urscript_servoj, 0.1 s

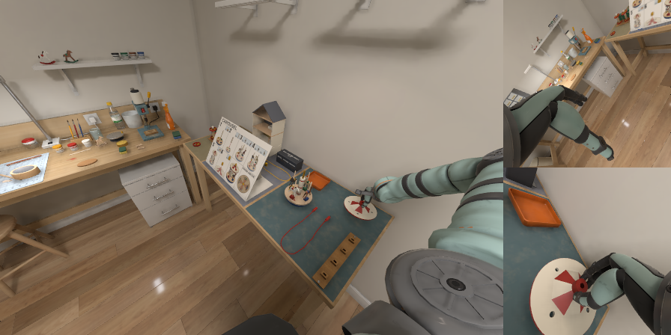R joints 65 98 -120 84 44 -21 114, 331 -689 79, 0 0 -100, 61 -80 0, 17, tips 13 22 104, 18 53 105, 3 49 105. L joints 87 112 -85 120 101 -57 49, 421 414 325, 0 0 -100, -100 0 0, 81, tips 13 10 103, 18 -89 104, 3 -90 105. Torso joints 331. Base. Camera 96 -37 653, 71 -32 -63, -40 -91 2
servoj([1.1351, 1.7084, -2.1003, 1.4603, 0.7752, -0.3688, 1.9918]) # right
rq_move(202) # right
set_thumb([0.013, 0.022, 0.104]) # right
set_index([0.018, 0.053, 0.105]) # right
set_middle([0.003, 0.049, 0.105]) # right
servoj([1.5159, 1.9519, -1.4910, 2.1013, 1.7550, -0.9923, 0.8568]) # left
rq_move(0) # left
set_thumb([0.013, 0.010, 0.103]) # left
set_index([0.018, -0.089, 0.104]) # left
set_middle([0.003, -0.090, 0.105]) # left
set_torso([0.331])
set_base([0.000, 0.000, 0.0000])

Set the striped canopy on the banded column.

servoj([1.2752, 1.8120, -2.1288, 1.5798, 0.8828, -0.3512, 1.6891]) # right
rq_move(250) # right
set_thumb([0.013, 0.025, 0.103]) # right
set_index([0.018, 0.049, 0.104]) # right
set_middle([0.003, 0.048, 0.104]) # right
